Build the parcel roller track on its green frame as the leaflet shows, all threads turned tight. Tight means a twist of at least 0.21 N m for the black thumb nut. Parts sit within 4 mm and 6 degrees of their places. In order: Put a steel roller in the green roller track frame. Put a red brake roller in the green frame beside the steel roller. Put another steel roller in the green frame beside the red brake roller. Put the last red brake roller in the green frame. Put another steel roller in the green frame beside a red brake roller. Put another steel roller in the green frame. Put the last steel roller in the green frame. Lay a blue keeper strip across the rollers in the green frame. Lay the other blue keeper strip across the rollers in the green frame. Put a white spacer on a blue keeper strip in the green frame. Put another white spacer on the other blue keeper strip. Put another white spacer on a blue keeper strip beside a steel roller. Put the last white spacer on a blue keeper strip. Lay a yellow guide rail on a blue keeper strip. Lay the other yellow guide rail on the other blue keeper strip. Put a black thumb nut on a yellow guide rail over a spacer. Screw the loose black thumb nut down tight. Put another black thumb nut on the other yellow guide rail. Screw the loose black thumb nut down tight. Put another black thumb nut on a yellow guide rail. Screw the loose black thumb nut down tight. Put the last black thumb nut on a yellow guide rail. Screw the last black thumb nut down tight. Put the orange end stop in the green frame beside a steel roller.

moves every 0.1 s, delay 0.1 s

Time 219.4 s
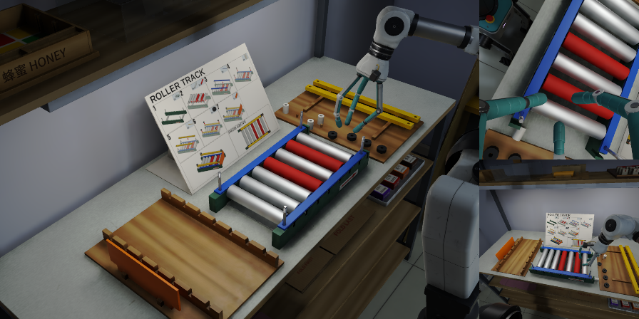C537 R572709558469593482428489568038t500475700i522513700m477513700e680661558

hold
B500499500
B500491500
B500478500
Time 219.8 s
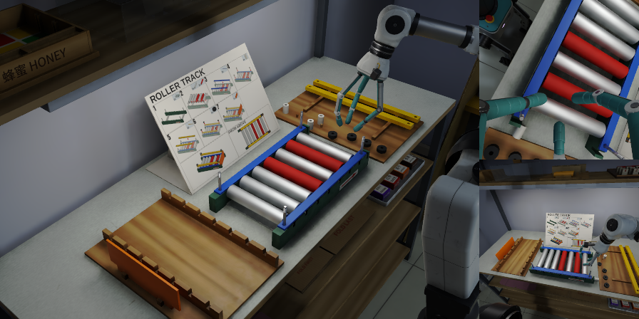C537 R572709559469593482428489568038t500475700i522513700m477513700e680661558

B500463500
B500454500
R505501504 B500452500
B500459500
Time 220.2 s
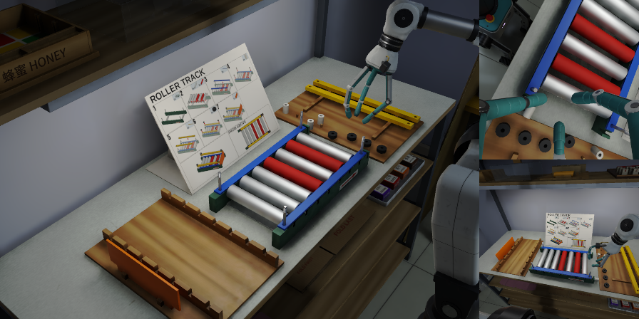C537 R582709570469593483428489568038t500475700i522513700m477513700e690661568

B500471500
B500487500
hold
hold
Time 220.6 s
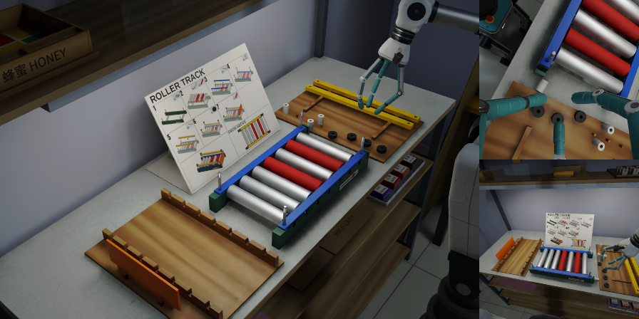C537 R591710581468593482428489568038t500475700i522513700m477513700e698661579

hold
hold
hold
R505511503 B500500500
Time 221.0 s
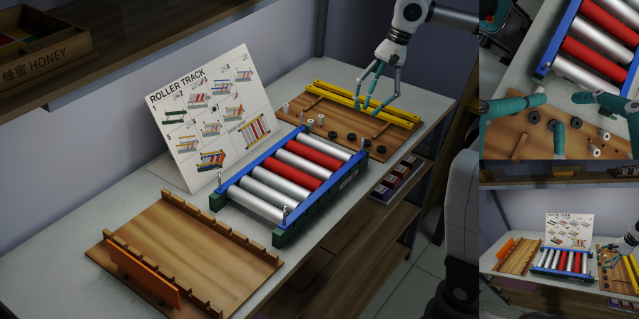C537 R588709577469593483428488568038t500475700i522513700m477513700e696661578

R506523503
R507541503
R508553503
R506558503500500501500
